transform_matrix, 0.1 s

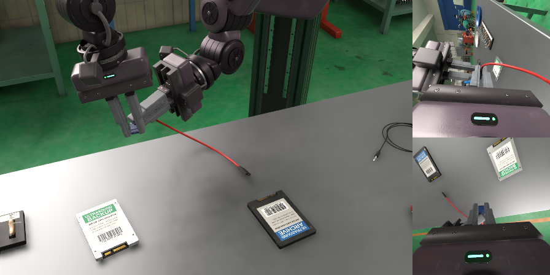R 574 -74 122, -3 22 -97, 52 -83 -21, 13. L 549 -82 115, 90 -36 -24, -21 12 -97, 5. Camera 1036 267 560, -70 -32 -64, -41 91 0
right matrix: 0.855 0.518 -0.033 0.574 0.512 -0.830 0.224 -0.074 0.088 -0.208 -0.974 0.122; gripper: 0.013
left matrix: -0.376 -0.210 0.903 0.549 -0.926 0.122 -0.357 -0.082 -0.036 -0.970 -0.240 0.115; gripper: 0.005

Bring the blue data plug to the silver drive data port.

right matrix: 0.854 0.518 -0.034 0.574 0.512 -0.829 0.224 -0.074 0.088 -0.209 -0.974 0.122; gripper: 0.028
left matrix: -0.376 -0.208 0.903 0.549 -0.926 0.122 -0.358 -0.082 -0.036 -0.970 -0.239 0.115; gripper: 0.000
